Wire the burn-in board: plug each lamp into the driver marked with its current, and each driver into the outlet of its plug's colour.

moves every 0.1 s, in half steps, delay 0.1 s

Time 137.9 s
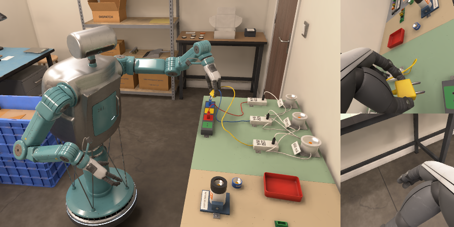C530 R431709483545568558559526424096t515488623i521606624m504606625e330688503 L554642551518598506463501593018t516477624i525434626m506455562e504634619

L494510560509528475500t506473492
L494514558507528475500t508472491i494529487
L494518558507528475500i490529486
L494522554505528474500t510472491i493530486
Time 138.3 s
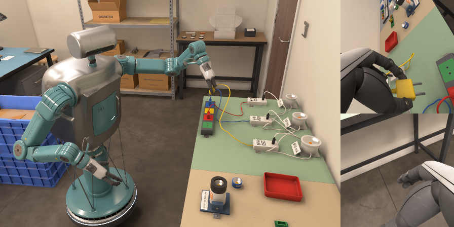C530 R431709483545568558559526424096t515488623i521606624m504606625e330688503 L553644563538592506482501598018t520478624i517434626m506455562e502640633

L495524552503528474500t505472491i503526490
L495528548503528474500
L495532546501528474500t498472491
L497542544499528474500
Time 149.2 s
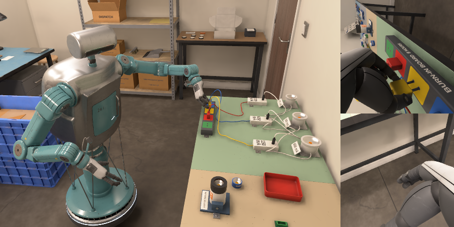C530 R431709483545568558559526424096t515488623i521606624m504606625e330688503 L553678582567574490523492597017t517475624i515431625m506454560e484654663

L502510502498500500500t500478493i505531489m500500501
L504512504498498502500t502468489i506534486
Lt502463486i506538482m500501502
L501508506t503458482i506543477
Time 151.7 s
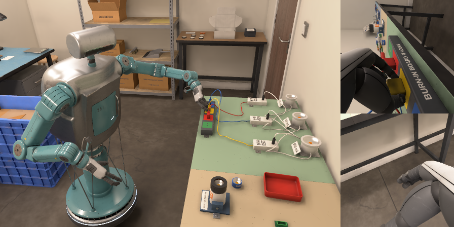C530 R431709484545568558559526424096t515488623i521606624m504606625e330688503 L553685584566572477523510597012t509466621i513422624m506455562e479657667

L503510486526500499500
L501504486522500500500
L501500488516500500500
L503498490512500499500
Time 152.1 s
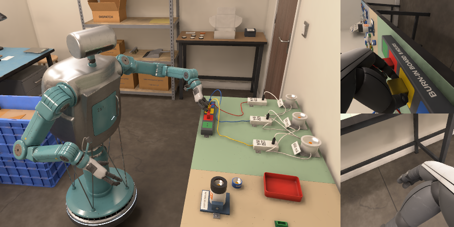C530 R431709484545568558559526424096t515488623i521606624m504606625e330688503 L553684584567574488523495597013t514468622i514425624m506455562e483655664

L503498490508500499500
L501498490
Lt506455472i512557469
L501498492502500500500
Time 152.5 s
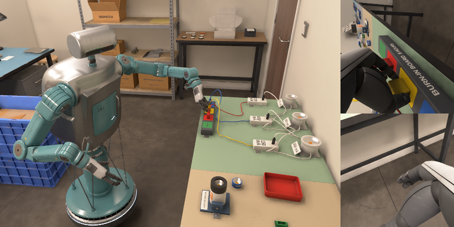C530 R431709484545568558559526424096t515488623i521606624m504606625e330688503 L553683583567574491523491597014t516469623i514426624m506455562e483655663

hold
hold
L500500498500500500500
hold
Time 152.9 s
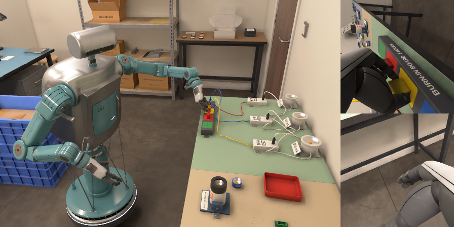C530 R431709484545568558559526424096t515488623i521606624m504606625e330688503 L553683583567574491523491597014t516469623i514426624m506455562e484655663

L500500498
hold
L500500500500500500500
hold
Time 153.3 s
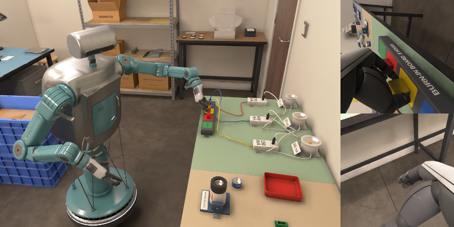C530 R431709483545568558559526424096t515488623i521606624m504606625e330688503 L553683583566574490524491597014t516469623i514425624m506455562e483655663

hold
Lt504455472
Lt504456474i511555472
Lt501477491i505530492
Lt501500500i500500501
Lt501501500i500499500
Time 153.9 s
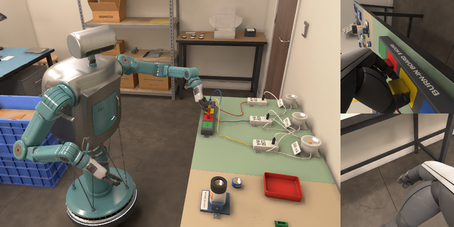C530 R431709483545568558559526424096t515488623i521606624m504606625e330688503 L553683583566574490524492597016t516471623i514426624m506455562e483655663

Lt500500499i500498499
Lt500501499i500498499
Lt500502500i500497500
Lt499514501i500490501m500501505
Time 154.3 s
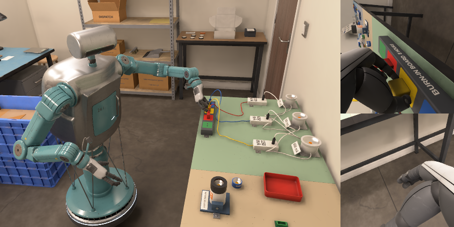C530 R431709483545568558559526424096t515488623i521606624m504606625e330688503 L553683583566574490524491597019t516473623i514422624m506455562e483655663

Lt500520501i501485501m500502507
Lt500519501i501488501m500501509
Li501495501
Lm500499505
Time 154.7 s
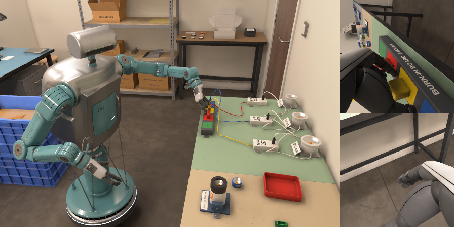C530 R431709483545568558559526424096t515488623i521606624m504606625e330688503 L553683583566574490524491597044t516491624i514408625m506457571e483655663

Lt499503500
L502502498t499503500i501500500
L503500494502498498500
L499500494t499503500
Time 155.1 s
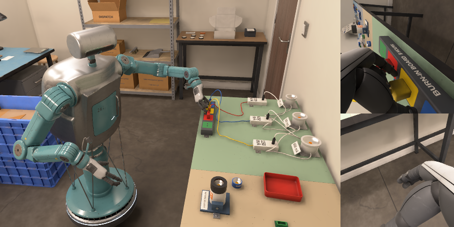C530 R431709483545568558559526424096t515488623i521606624m504606625e330688503 L553683583567574491523491597046t515493624i515409626m506456574e484655663

L494498497
L488494503t500499500
L481486506t500499500
L469476507i500501500
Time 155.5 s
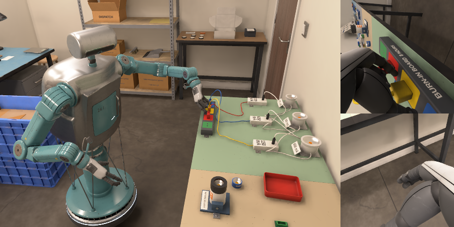C530 R431709483545568558559526424096t515488623i521606624m504606625e330688503 L551682583567574492523490597047t515494624i515409626m506456574e483654664

L457468509i500502500
L446452512i500504500
L438432514
L434418513
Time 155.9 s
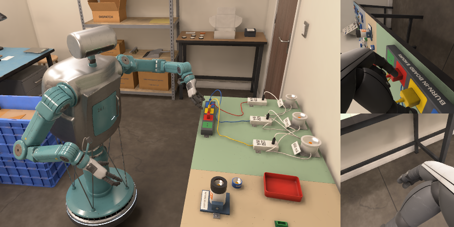C530 R431709483545568558559526424096t515488623i521606624m504606625e330688503 L540672585567573492523490597045t515494624i515412626m506456574e480648671

L436412511
L447424510
L459444508
L475468505
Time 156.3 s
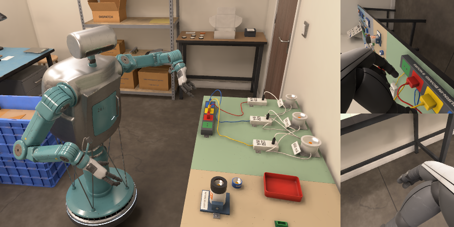C530 R431709483545568558559526424096t515488623i521606624m504606625e330688503 L529656588567573492523490597045t515494624i515412626m506456574e477640676

hold
hold
hold
L500500500
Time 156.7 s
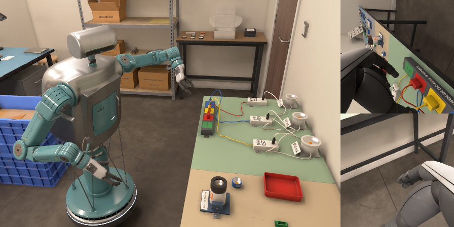C530 R431709483545568558559526424096t515488623i521606624m504606625e330688503 L528655588567574492523490597045t515494624i515412626m506456574e477639676

hold
hold
hold
hold
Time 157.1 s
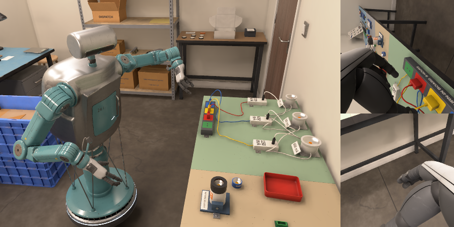C530 R431709483545568558559526424096t515488623i521606624m504606625e330688503 L528655588567574492523490597045t515494624i515412626m506456574e477639676

hold
hold
hold
hold
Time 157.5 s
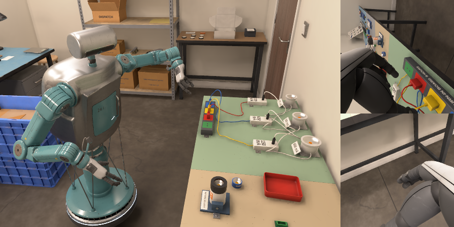C530 R431709483545568558559526424096t515488623i521606624m504606625e330688503 L528655588567574492523490597045t515494624i515412626m506456574e477639676

done
